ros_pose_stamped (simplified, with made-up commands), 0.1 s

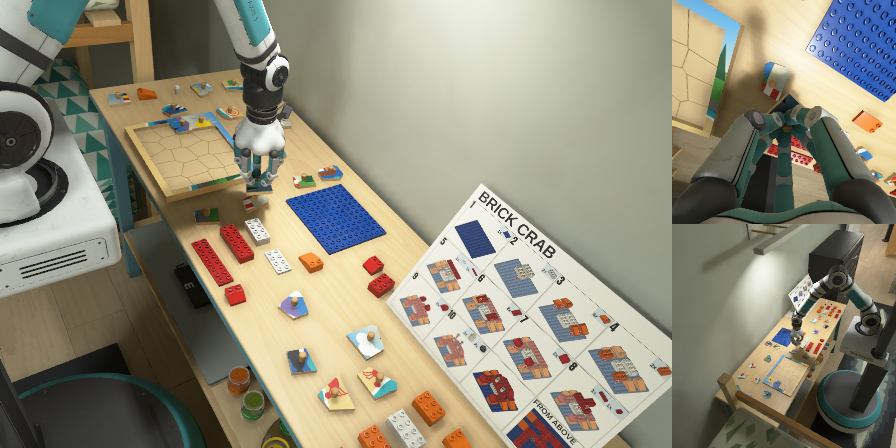R 508 151 103, 0 0 -100, -43 -90 0, 8, tips 0 -10 146, 13 -4 146, 8 12 146, -6 10 146, -9 -2 147. Base. Camera 66 -612 792, 50 55 -67, 82 -55 16
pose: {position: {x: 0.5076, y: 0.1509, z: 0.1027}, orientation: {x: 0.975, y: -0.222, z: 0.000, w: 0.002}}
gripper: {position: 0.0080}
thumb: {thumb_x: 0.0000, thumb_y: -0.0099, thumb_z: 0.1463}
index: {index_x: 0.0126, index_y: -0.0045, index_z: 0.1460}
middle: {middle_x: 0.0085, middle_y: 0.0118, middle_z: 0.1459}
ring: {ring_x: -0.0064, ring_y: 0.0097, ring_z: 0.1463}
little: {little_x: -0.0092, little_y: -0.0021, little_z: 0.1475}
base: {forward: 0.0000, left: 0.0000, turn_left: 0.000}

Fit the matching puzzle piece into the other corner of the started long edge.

pose: {position: {x: 0.5008, y: 0.2116, z: 0.1051}, orientation: {x: 0.991, y: -0.136, z: -0.002, w: -0.002}}
gripper: {position: 0.0000}
thumb: {thumb_x: 0.0000, thumb_y: 0.0012, thumb_z: 0.1396}
index: {index_x: -0.0014, index_y: 0.0015, index_z: 0.1370}
middle: {middle_x: 0.0003, middle_y: -0.0009, middle_z: 0.1370}
ring: {ring_x: 0.0016, ring_y: -0.0043, ring_z: 0.1364}
little: {little_x: 0.0038, little_y: 0.0009, little_z: 0.1395}
